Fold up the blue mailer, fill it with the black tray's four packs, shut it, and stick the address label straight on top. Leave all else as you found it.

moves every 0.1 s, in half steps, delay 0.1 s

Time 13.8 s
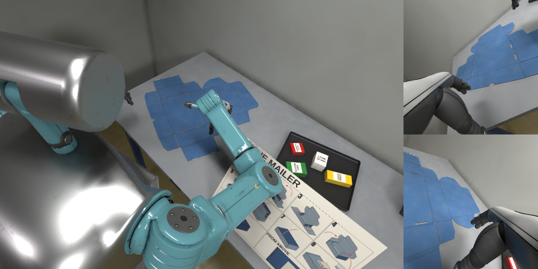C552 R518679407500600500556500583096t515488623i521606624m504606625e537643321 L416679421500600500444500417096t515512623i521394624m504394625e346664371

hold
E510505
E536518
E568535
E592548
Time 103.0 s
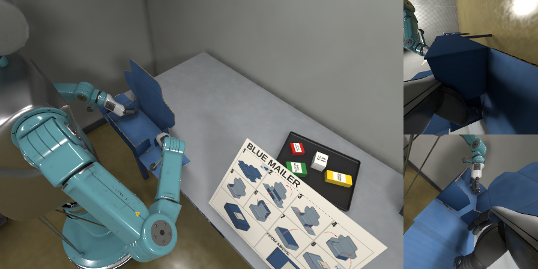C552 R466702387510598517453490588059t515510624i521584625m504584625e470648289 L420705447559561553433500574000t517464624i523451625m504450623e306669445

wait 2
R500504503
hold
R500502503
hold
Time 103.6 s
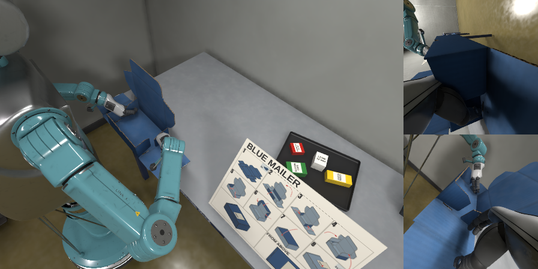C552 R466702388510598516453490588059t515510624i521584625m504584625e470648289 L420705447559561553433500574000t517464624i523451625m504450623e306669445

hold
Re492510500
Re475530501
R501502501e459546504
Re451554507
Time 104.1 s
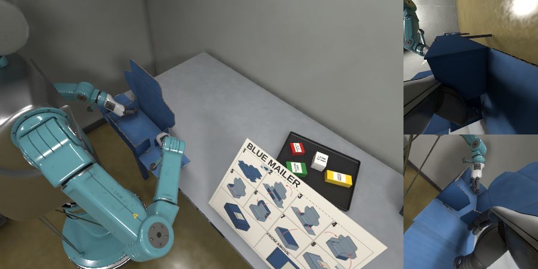C552 R466702388510598517453490588059t515510624i521584625m504584625e468651289 L420705447559561553433500574000t517464624i523451625m504450623e306669445

Re447556511
Re443556518
Re440556524
Re438554530
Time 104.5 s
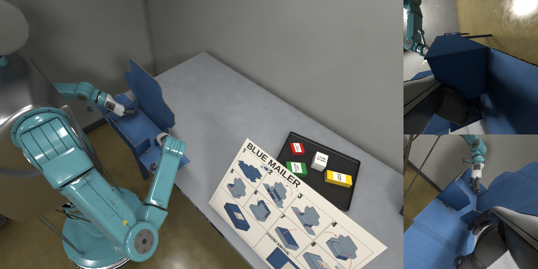C552 R466702388510598517453490588059t515510624i521584625m504584625e457662292 L420705447559561553433500574000t517464624i523451625m504450623e306669445

Re439550534
Re460532526
hold
hold
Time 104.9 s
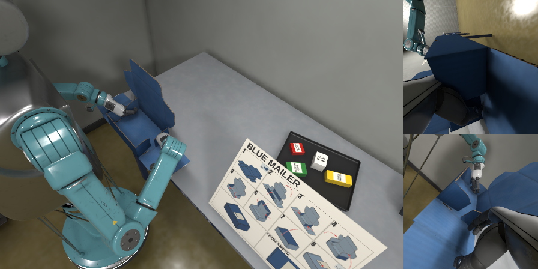C552 R466702388510598517453490588059t515510624i521584625m504584625e445672298 L420705447559561553433500574000t517464624i523451625m504450623e306669445

R499494501
R493458496
R483426492
R455436502
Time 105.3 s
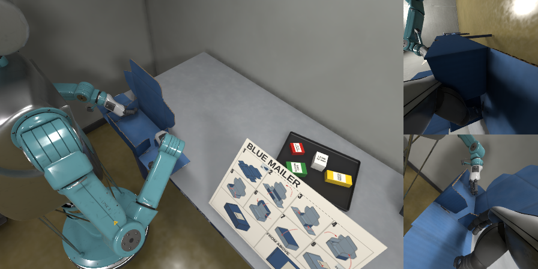C552 R465696387510598517454490588059t515510624i521584625m504584625e446671298 L420705447559561553433500574000t517464624i523451625m504450623e306669445

R427466515499502501500e481514515
R409488526499502504500e464524524
R409502529499500504500e459524525
R436532520499500504500
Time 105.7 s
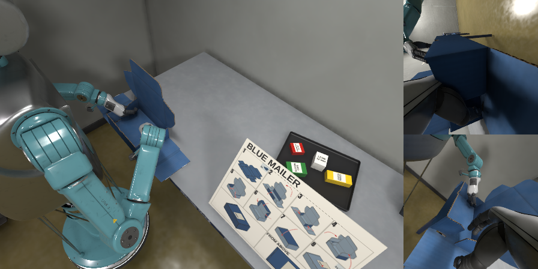C552 R449689390509598516455490588059t515510624i521584625m504584625e444673300 L420705447559561553433500574000t517464624i523451625m504450623e306669445

R468558509
R496552496
R509528490
R516512485
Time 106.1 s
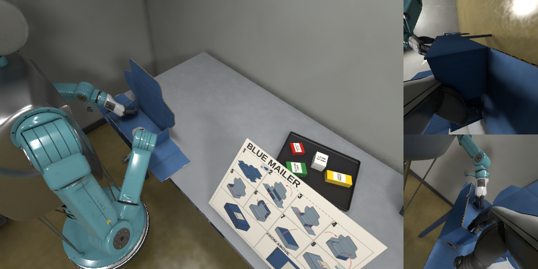C552 R443698390507599515455490589059t515510624i521584625m504584625e436675299 L420705447559561553433500574000t517464624i523451625m504450623e306669445

R518498484t500497500i500502500m500502500
R511464491t500492500i500508500m500508500
R505434494501502501500t500486500i500513500m500514500e519498506
R511452473510512507500t500485500i500515500m500519499e488488465
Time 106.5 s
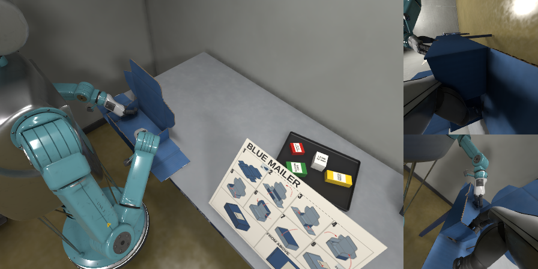C552 R446694388508598516455489589069t515505624i521589626m504589625e438673296 L420705447559561553433500574000t517464624i523451625m504450623e306669445

R524488444518520513500t500485499i500511500m500515500e452470416
R530508425521524516500i500508499m500508500e428454397
R531514423522526514500e419446408
R533516425522526514500e416450426
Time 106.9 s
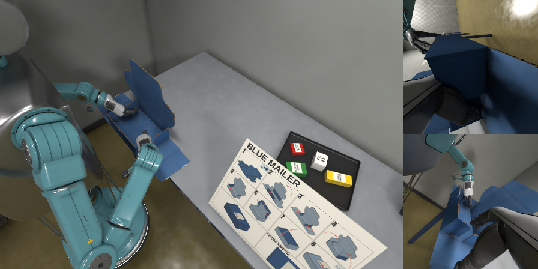C552 R450690376501596528469474592096t515488623i522604625m504606625e431668283 L420705447559561553433500574000t517464624i523451625m504450623e306669445

R534516423522526514500e418456448
R534516423521526516500e422464467
R530516428519524515500
R519510455512514508500
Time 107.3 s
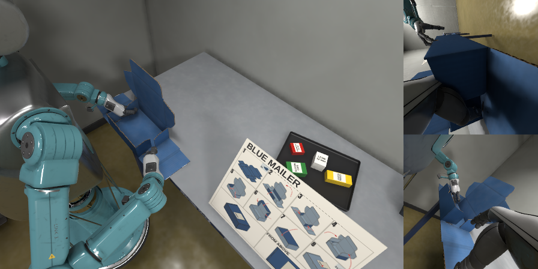C552 R457693360497590543490457590096t515488623i522605624m504607625e414658270 L420705447559561553433500574000t517464624i523451625m504450623e306669445

R508504485
R501502501500500500500
hold
hold
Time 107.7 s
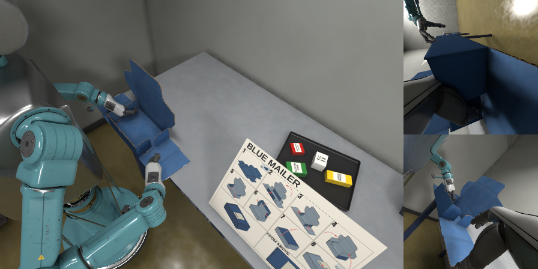C552 R458694356498588547495453588096t515488623i522605624m504607625e408656270 L420705447559561553433500574000t517464624i523451625m504450623e306669445

hold
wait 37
R489520488510514498500
R477542474520526496500
R470552468525530496500e387498541
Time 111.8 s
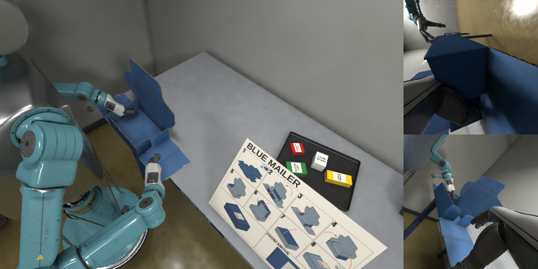C552 R457695356500587549497451587096t515488623i522605624m504607625e404657271 L420705447559561553433500574000t517464624i523451625m504450623e305669445

R471552469525530496500e411492536
R472554469525530496500e432490530
R473554467522530496500e438498541
R473554470522530496500e446512557
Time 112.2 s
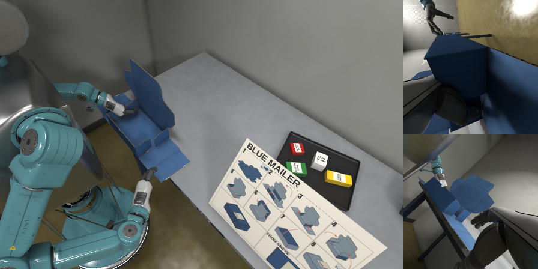C552 R452706349515576563514435575096t515488623i522605624m504607625e385655279 L420705447559561553433500574000t517464624i523451625m504450623e306669445

R475556477524530495500e463518556
R480562493524530492500e486526549
R489566509522530490500e506534544
R498566526519526491500e522542541
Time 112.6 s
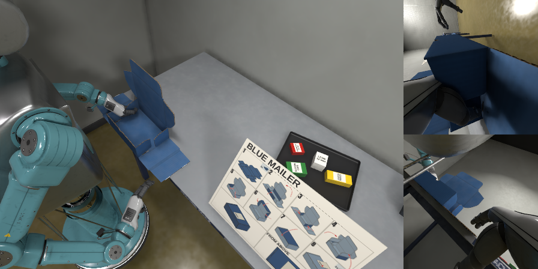C552 R447717344533563571526422557096t515488623i522605624m504607625e377659290 L420705447559561553433500574000t517464624i523451625m504450623e306669445

R507556534515522489500e533542535
R522534541508514494500e535530515
R534506546501504499500e529514494
R529474537497492500500e515498481
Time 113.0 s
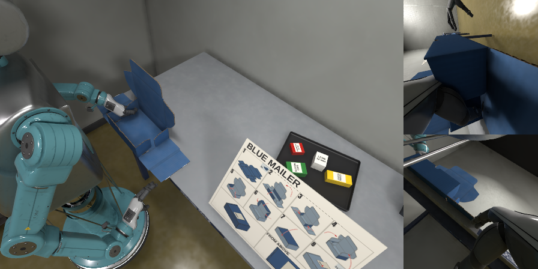C552 R449728351548551571528414542096t515488623i522605624m504607625e383667297 L420705447559561553433500574000t517464624i523451625m504450623e306669445

R521446522496482499500
R516432509497472497500
R512428508497464494500
R509432514497462494500
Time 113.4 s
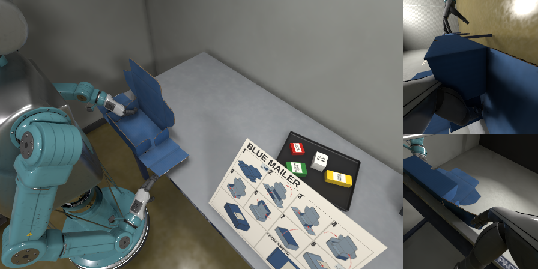C552 R454718356540552575522415547096t515488623i522605624m504606626e386665290 L420705448559561553433500574000t517464624i523451625m504450623e306669445

R507438522495462493500
R507442525494460492500e552492461 L500524506
R505446524495462493500e554494468
R505466515498478496500e539496478
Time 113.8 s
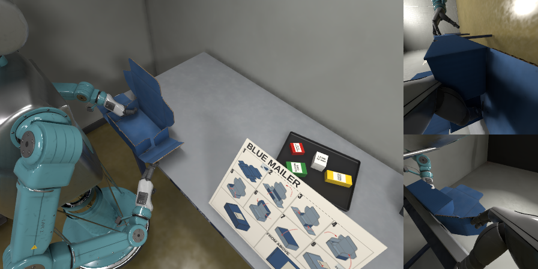C552 R454705360520553582503416554096t515488623i521604625m504606625e396661279 L420705448560561553433500575000t517464624i523451625m504451623e305669445

R502486507500492497500i500503499e515498492
hold
R501500501
Ri500504499
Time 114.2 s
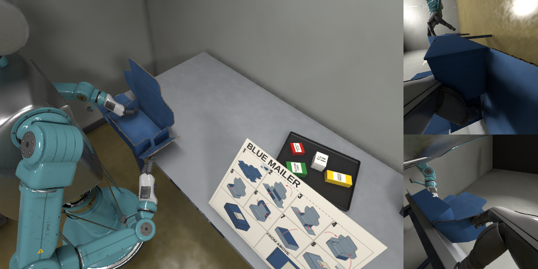C552 R454700362513554583496417555096t515488623i521604625m504606625e401661276 L420705448560561553434500575000t517464624i523451625m504451623e305669445

hold
hold
Ri500502499
hold
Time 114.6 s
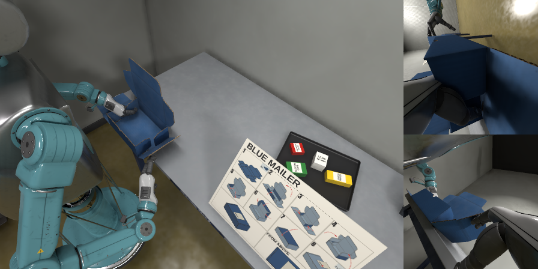C552 R454700362513554583496416555096t515488623i521606624m504606625e401661276 L420705448559561553433500575000t517464624i523451625m504451623e305669445

hold
Ri501503498
Ri501502499
Ri501500500
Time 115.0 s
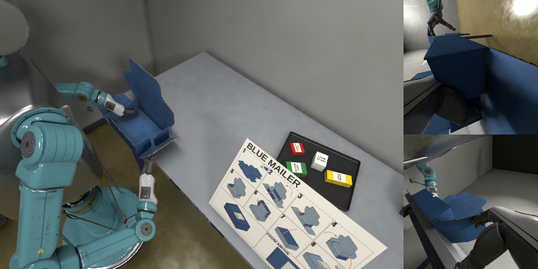C552 R454700362513554583496416555096t515488623i521605624m504606625e401661276 L420705448559561553433500575000t517464624i523451625m504451623e305669445

Ri500496502
Ri500495502
hold
Ri501498500
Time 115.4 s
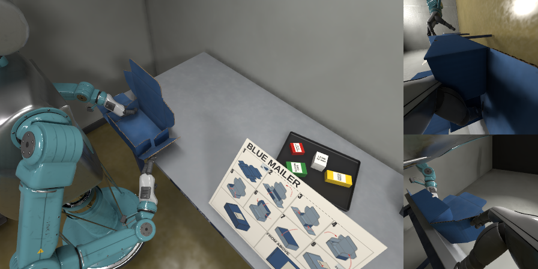C552 R455700362513554583496416555096t515488623i521601626m504606625e401661276 L420705447559561553433500574000t517464624i523451625m504451623e306669445

hold
Ri500503500
Ri500506499
Ri500505499
Ri500505498
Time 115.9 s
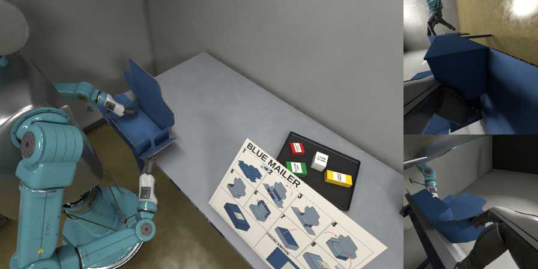C552 R454700362513554583496416555096t515488623i521602625m504606625e401661276 L420705448559561553433500574000t517464624i523451625m504451623e306669445

Ri500505498
hold
hold
Ri500503499
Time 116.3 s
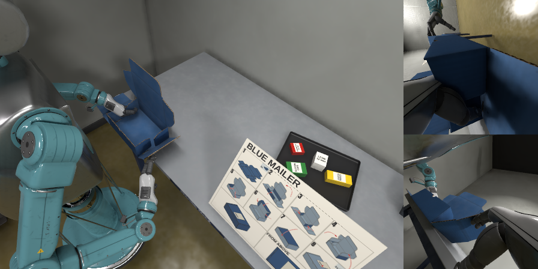C552 R454700362513554583496416555096t515488623i521605624m504606625e401661276 L420705448559561553433500575000t517464624i523451625m504451623e305669445

hold
Ri500503499
hold
Ri500501499
Ri500500499
Ri500499500
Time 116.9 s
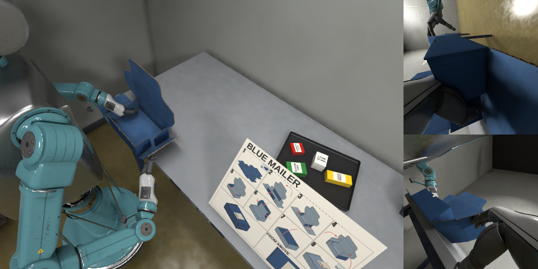C552 R454700362513554583496416555096t515488623i521605624m504606625e401661276 L420705448559561553433500575000t517464624i523451625m504451623e305669445

Ri500496502
Ri500494502
hold
hold
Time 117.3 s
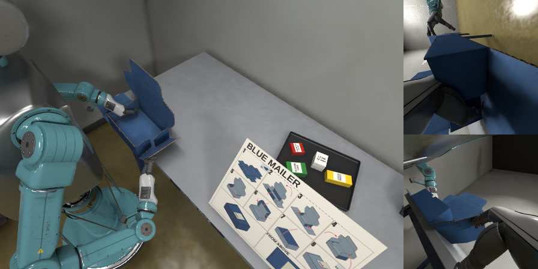C552 R455700362513554583496416555096t515488623i521600626m504606625e401661276 L420705447559561553433500574000t517464624i523451625m504451623e306669445

Ri501504499
Ri501506499
Ri500506499
R501488517498492496500i500505499
R502468540494478489500
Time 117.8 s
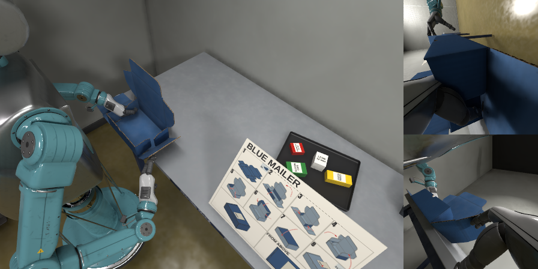C552 R454700362513554583495416555096t515488623i521603625m504606625e401661276 L420705448559561553433500575000t517464624i523451625m504451623e306669445

R503456556493468483500i500503499
R499456564495466482500i500503499
R498462571496466480500e591512507
R498470577499468480500t500503501i501500500m500497500e592518521
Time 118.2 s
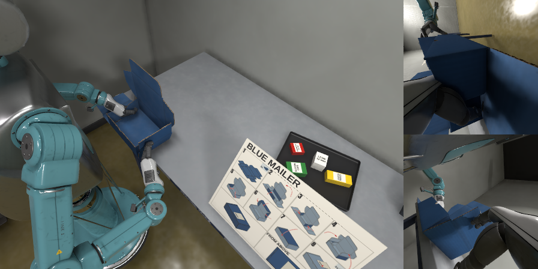C552 R454692374501556583473420554096t515488623i521606624m504606625e413662274 L420705447559561553433500575000t517464624i523451625m504451623e306669445

R494480578504476487500e571526537
R487492577507486495500t500504501i501500500m500499500e538532548
R484502566507494501500t500503501i500496501m500497500e514530545
R483512549t500506501i499495501m500499500
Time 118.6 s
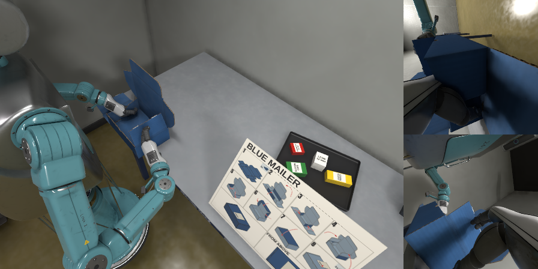C552 R452688389493554584459421547096t515491624i522605624m504604625e428667281 L420705447559561553433500574000t517464624i523451625m504451623e306669445

R485516535497500497500t500513503i499490503m500496501
R489516530493502493500t500523503i499484503m500493501
R493516526487502491500t501524502i500483503m500491501
R496516523481500485500t501527499i500480502m500490500
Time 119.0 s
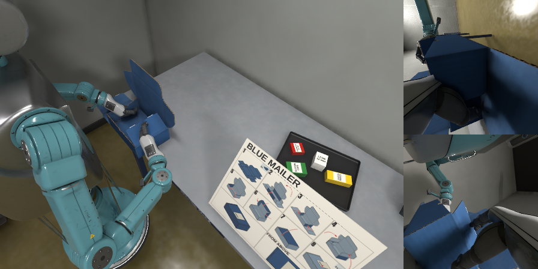C552 R449691397494555583458423548073t515508627i520594627m504598626e429670287 L420705447559561553433500574000t517464624i523451625m504451623e306669445

R498514517482500484500t501513498i500488500m500495499
R501512514485500487500t501506499i500493500m500499500
R499510513488500489500t501501498i500497498m500500499
R503510511490502491500t501497499i500500499
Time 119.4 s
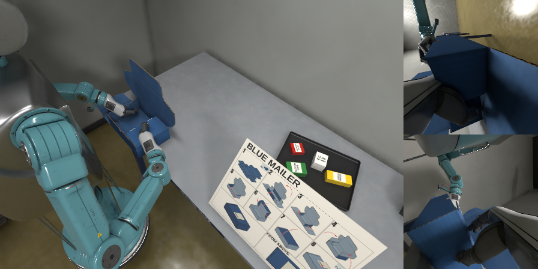C552 R449693399501565576450434557054t515519626i520585628m504592626e434669286 L420705448559561553433500574000t517464624i523451625m504451623e306669445

R505512510492502490500t501490499i501504498m500502499
R506512511492502490500t500489500i501505499m500503500
R505512510492502490500t500497500i500501500m500501500
R505510507492504488500t499504500m500499500e518494498
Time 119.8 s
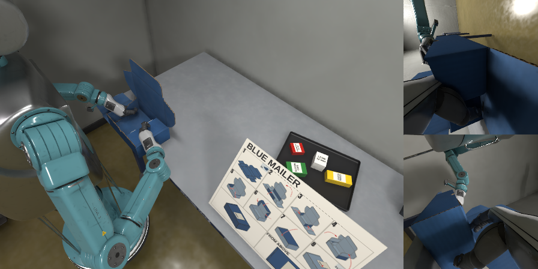C552 R449695400506569572447441561067t515510626i521591626m504594625e438668286 L420705448559561553433500574000t517464624i523451625m504451623e306669445

R505510507494504486500t500498499i500501500m500493500e517492496
R506510508495506485500t500499499i501502500m500488500
R506510508493506483500t500499499m500488500 L500524506507502493500
R506510508492504482500t500502499i501500500m500495500
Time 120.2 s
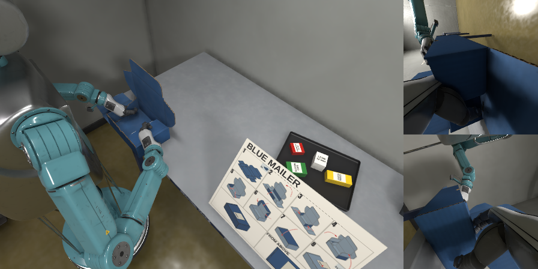C552 R450696401516570569443449565065t515510625i521595625m504586625e441667286 L420705448559561553433500574000t517464624i523451625m504451623e306669445

R509512508489504482500t500503500m500501500
R509512508488504481500t500504500i500501500
R507510507489504479500t500504500
R507510507488504478500t500504500i500499500
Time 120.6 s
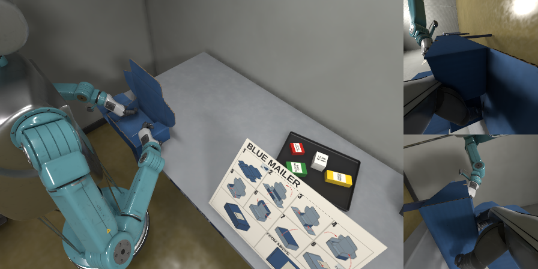C552 R452698403527572564439461569062t515514624i521596625m504587625e441667287 L420705447559561553433500574000t517464624i523451625m504451623e306669445

R507510507485504478500t500508500i500499500
R509510505485504478500t500502500i500496501m500498500
R507508504488504481500t500503499i500495501
R507508504489502482500t500502499i500493501m500496500
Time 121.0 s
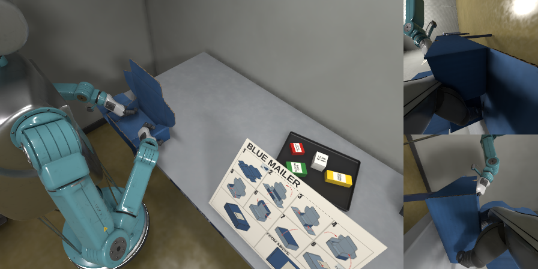C552 R453699403540572557436477573057t515519624i521596625m504587625e436671290 L420705448559561553433500574000t517464624i523451625m504451623e306669445

R507506504489502482500
R507506504491502481500t500502500m500497500
R506506503489502482500t500502500i500495500m500497500
R504506501486500482500i500495500
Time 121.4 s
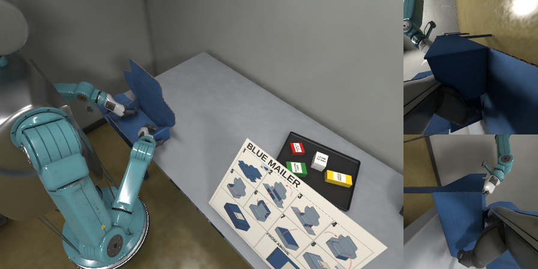C552 R455700403550569552434491575051t516522624i521593626m504583625e433673293 L420705447559561553433500574000t517464624i523451625m504451623e306669445

R503504503491500486500t500502500i500495500m500498500
R503504503495500493500t500502500m500497500
Rt500502500i500496500
Rt500502500i500495501m500497500
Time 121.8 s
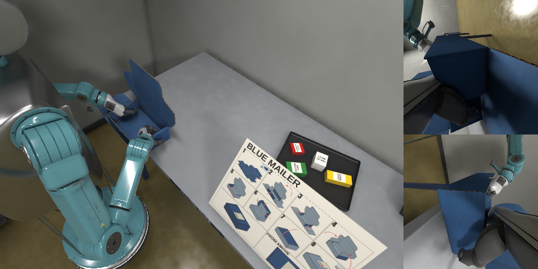C552 R455700403555568548434500575047t516524624i521590625m504581625e431675295 L420705447559561553433500574000t517464624i523451625m504451623e306669445

Rt500502500
R501504501t500502500i500495500
hold
Rt500502500m500498500
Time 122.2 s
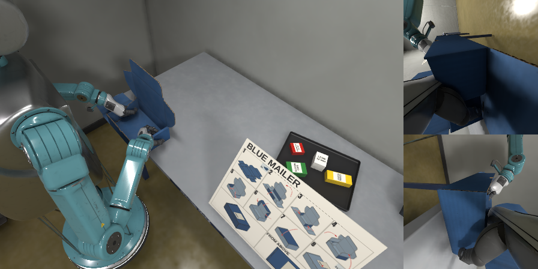C552 R455700403555568548434500575043t516526624i521587626m504579625e431675295 L420705447559561553433500574000t517464624i523451625m504451623e306669445

R501504501t500502500i500496500m500497500
hold
Rt500502499i500495500m500497499
Rm500497499
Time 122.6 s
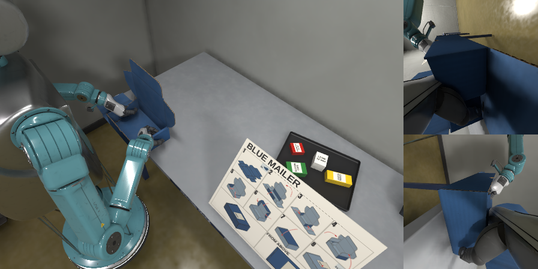C552 R455701403555568548434500575039t516528624i521586625m504578625e431675295 L420705447559561553433500574000t517464624i523451625m504451623e306669445

Rt500502500
hold
hold
Rt500501500i500496500m500497500
hold
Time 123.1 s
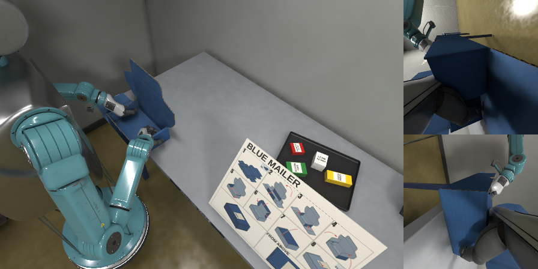C552 R455701403555568548434500575036t516530623i521585625m504577625e431675295 L420705447559561553433500574000t517464624i523451625m504451623e306669445

Rt500501500i500496500m500497500
Ri500496500
Rt499495501i500496500m500499500
Rt499488501i500495500m500501500
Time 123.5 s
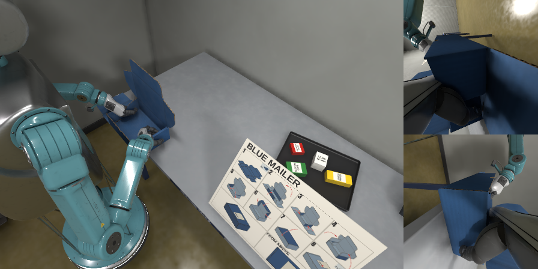C552 R455701403555568548434500575034t516530623i521583625m504576625e431675295 L420705447559561553433500574000t517464624i523451625m504451623e306669445

Rt499486501m500502500
Ri500495500m500502500
Ri500494500
Ri500493500
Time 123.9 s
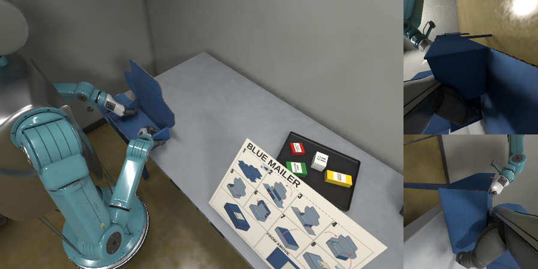C552 R455701403555568548434500575048t515517625i521582626m504577625e431675295 L420705447559561553433500574000t517464624i523451625m504451623e306669445

R506500500
R507500498t500506500i500499500m500496500
Rt500505500i500501500m500495500e494502500
Rt500505500m500495500
